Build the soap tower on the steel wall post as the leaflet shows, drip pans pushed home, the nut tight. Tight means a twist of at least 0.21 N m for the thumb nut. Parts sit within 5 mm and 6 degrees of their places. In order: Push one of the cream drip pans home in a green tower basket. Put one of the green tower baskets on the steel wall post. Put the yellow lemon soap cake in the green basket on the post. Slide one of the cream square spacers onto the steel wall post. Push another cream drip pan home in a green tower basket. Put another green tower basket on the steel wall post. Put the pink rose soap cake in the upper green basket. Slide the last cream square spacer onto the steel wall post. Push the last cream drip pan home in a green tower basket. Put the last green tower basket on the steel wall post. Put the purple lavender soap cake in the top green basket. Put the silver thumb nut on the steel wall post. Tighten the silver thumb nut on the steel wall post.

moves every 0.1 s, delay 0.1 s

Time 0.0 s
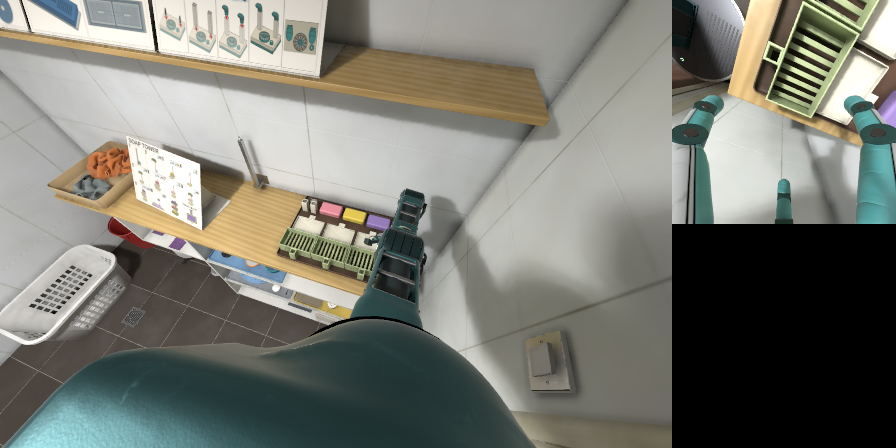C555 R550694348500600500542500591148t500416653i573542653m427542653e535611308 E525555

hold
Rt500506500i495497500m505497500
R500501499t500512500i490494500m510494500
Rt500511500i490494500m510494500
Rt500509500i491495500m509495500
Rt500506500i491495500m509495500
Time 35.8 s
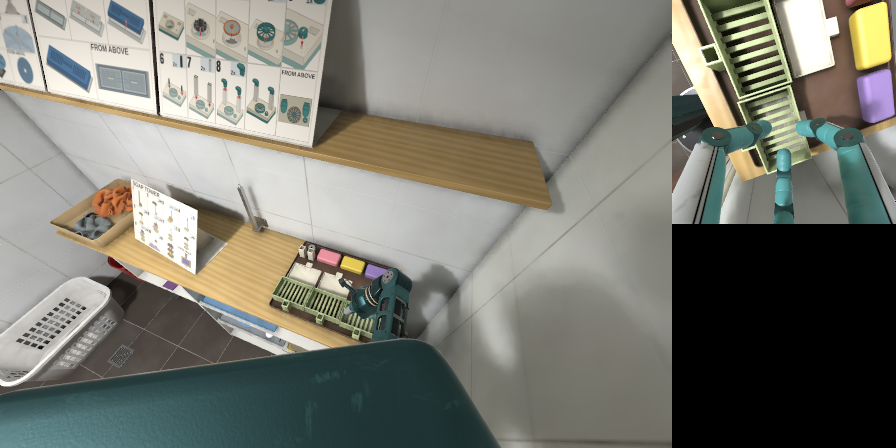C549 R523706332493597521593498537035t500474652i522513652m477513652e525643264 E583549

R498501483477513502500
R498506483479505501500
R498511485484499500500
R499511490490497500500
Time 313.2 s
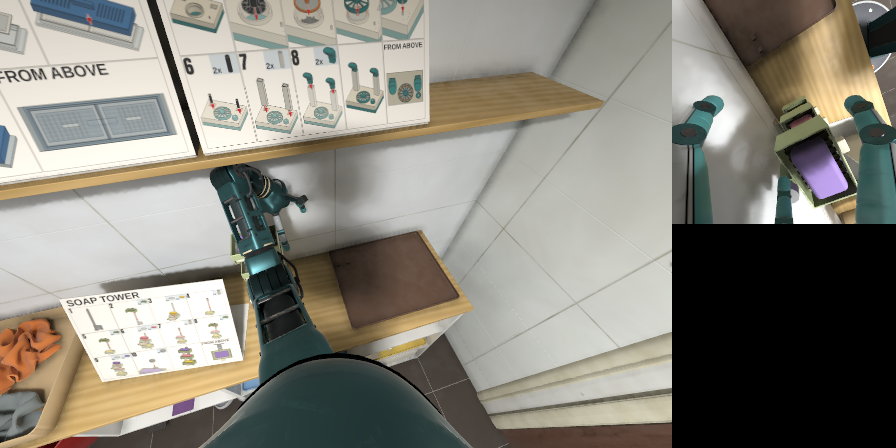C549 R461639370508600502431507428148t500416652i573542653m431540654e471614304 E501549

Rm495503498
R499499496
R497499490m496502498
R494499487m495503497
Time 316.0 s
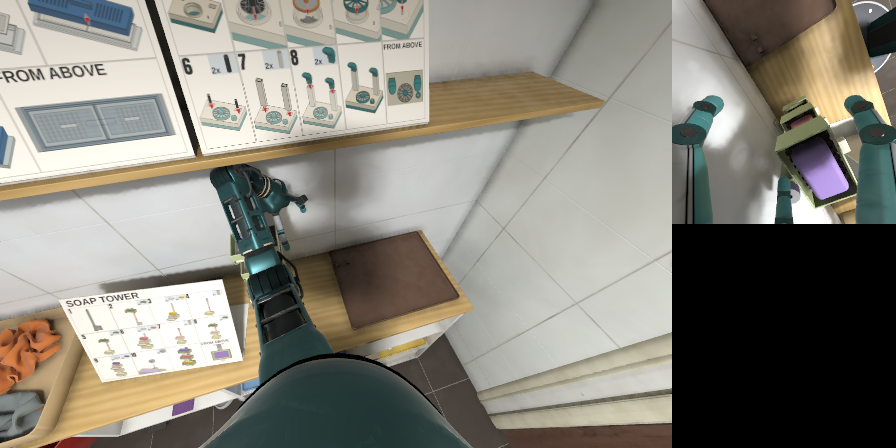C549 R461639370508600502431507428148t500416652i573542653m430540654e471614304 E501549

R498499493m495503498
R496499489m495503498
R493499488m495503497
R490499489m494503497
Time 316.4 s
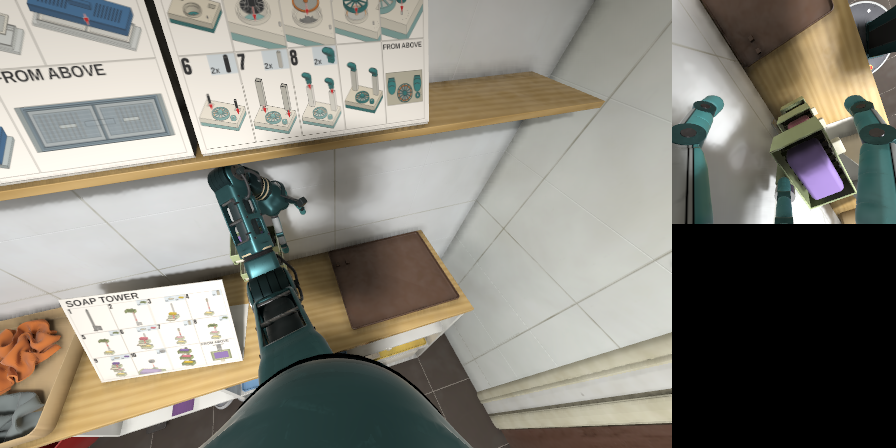C549 R461639367508600502430507429148t500416652i573542653m429541654e470616303 E501549

R486499492
R484500496m491505496
R483501502m489506495
R484501507m487507494
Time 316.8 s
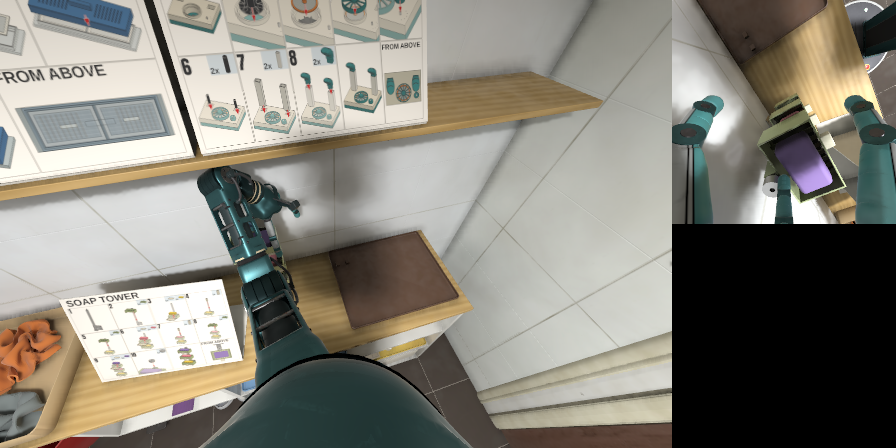C549 R457639364508600502431507428147t500416652i573542653m433539655e468616301 E501549

R488501513m487508494
R492501516m488507494
R498501517
R502501514m503498502
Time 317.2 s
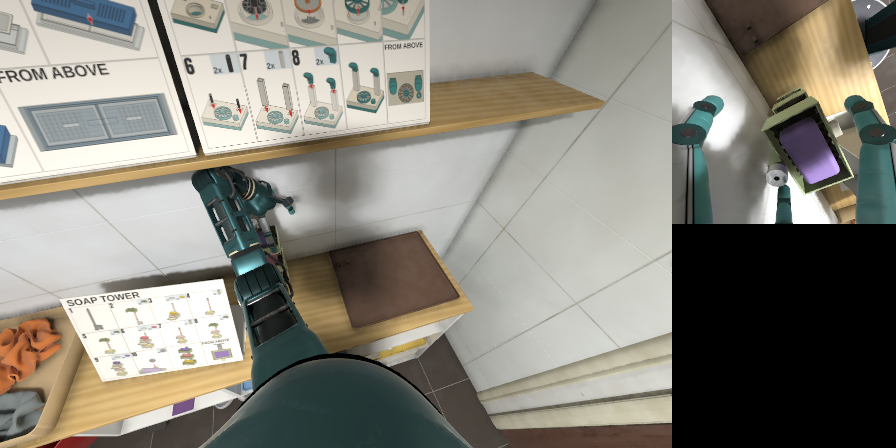C549 R452639368509600502431507428148t500416652i573542653m420546649e466612303 E501549

R506499512m507496504
R509499509m507496504
R511499506
R513500503m506497503
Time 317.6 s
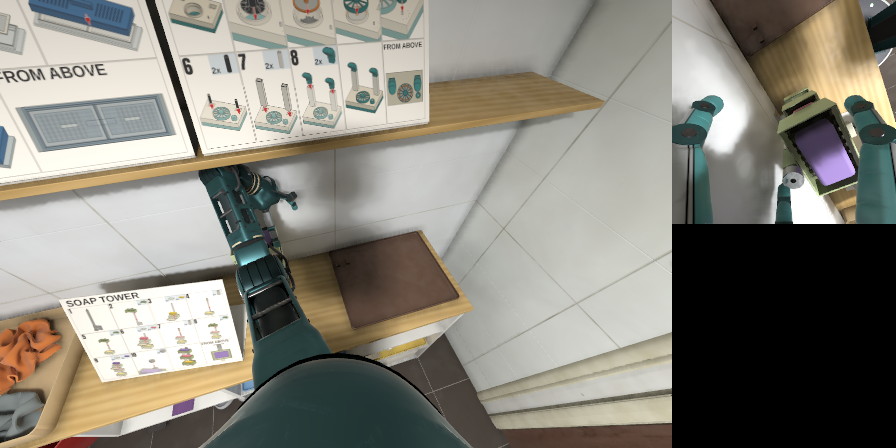C549 R455639373508600502431507428148t500416652i573542653m422545650e467609306 E501549

R515501498m506496503
R514500493m506496503
R511500489m508495503
R508500487m509495504
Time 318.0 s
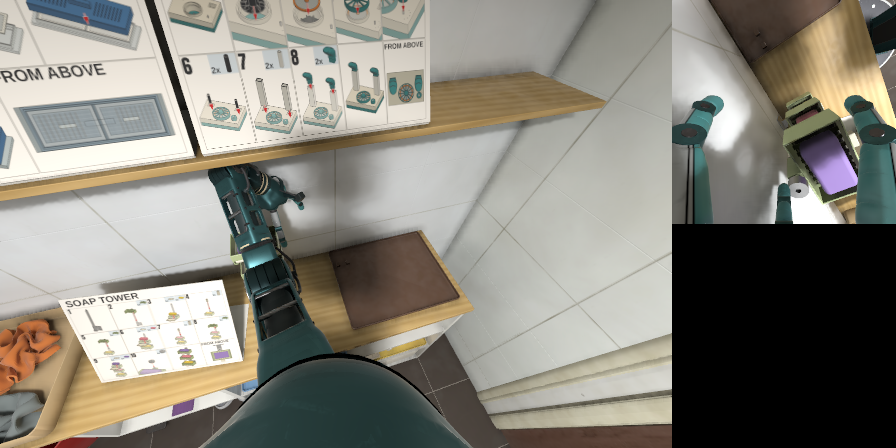C549 R459639372508600502430507429148t500416652i573542653m422545650e470611305 E501549

R505500488m510494504
Rm508495503
Rm509495504
Rm509495504
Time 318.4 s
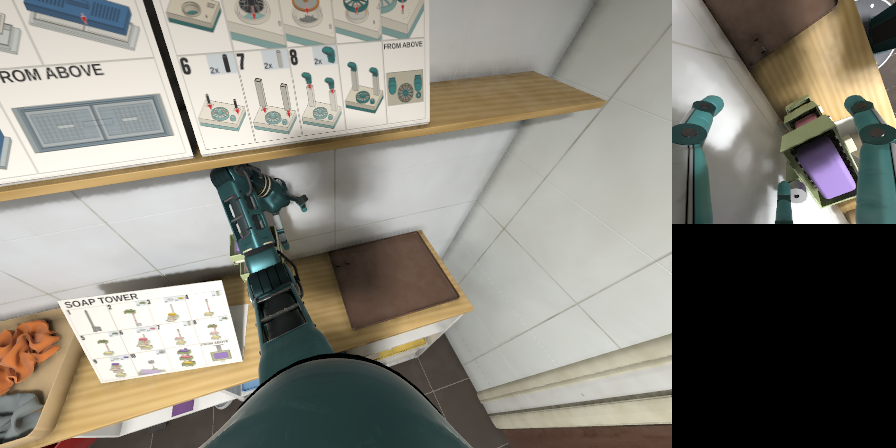C549 R462639370508600503429508430148t500416652i573542653m425543651e471614303 E501549

Rm509495504
hold
R500500496m509495503
R500500499m510494503
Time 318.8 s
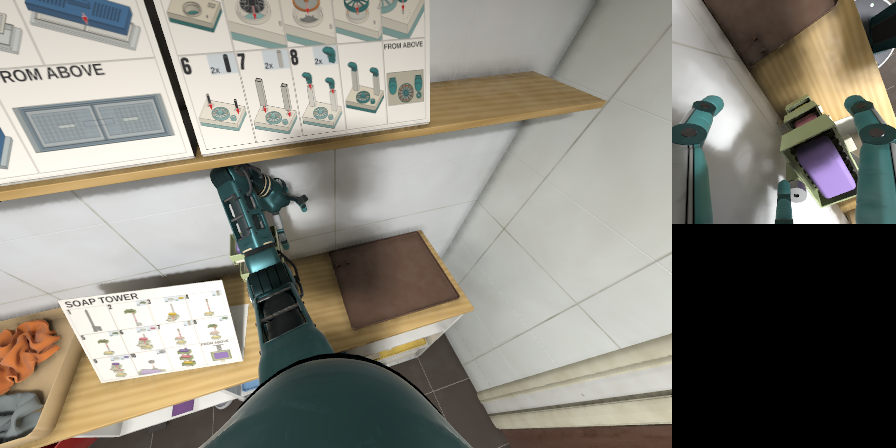C549 R462639370508600503428508431148t500416652i573542653m426543652e471614303 E501549

R500499503m507496503
R501496508t500505501i496498500m500500499
R501492508t500510501i492495500m502499498
R500489506t500512500i490494500m505497498
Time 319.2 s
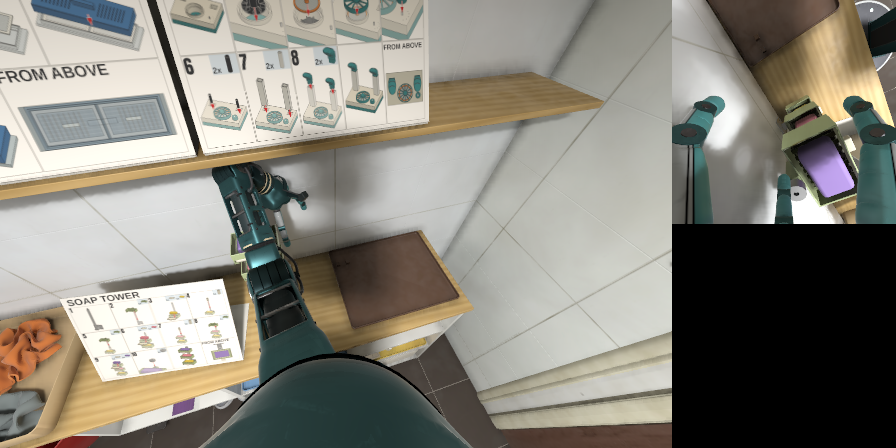C549 R462638373508600502431507428142t500419653i571541653m434538655e471612306 E501549

R498488502t500510499i491495499m506496498
R496491499500500501500t500507499i491495499m508496499
R494495497t500506500i491495500m509495500
R493498498500500501500t500506500i489494500m510494500
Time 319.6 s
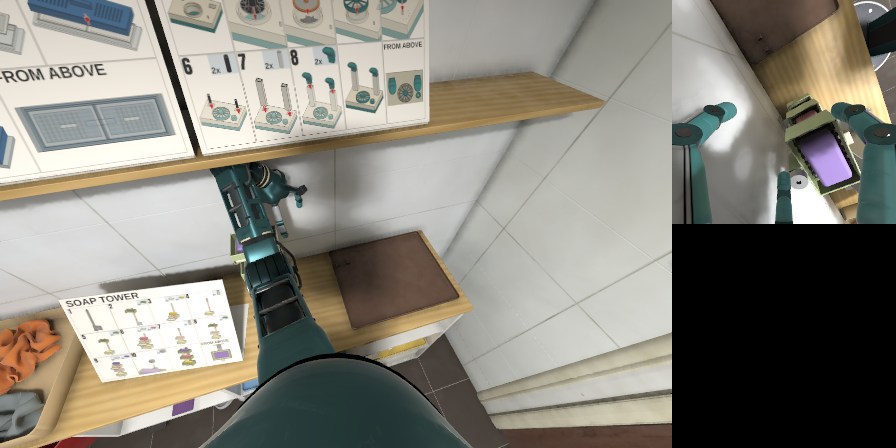C549 R461634373508600502431507428120t500431652i560534652m441534653e470609307 E501549

R492500499t500507500i489494500m510494500
R492501499499500501500t500507500i490494500m510494500
R492501499t500507500i490494500m510494500
R493501498500500501500t500508500i489494500m510494500
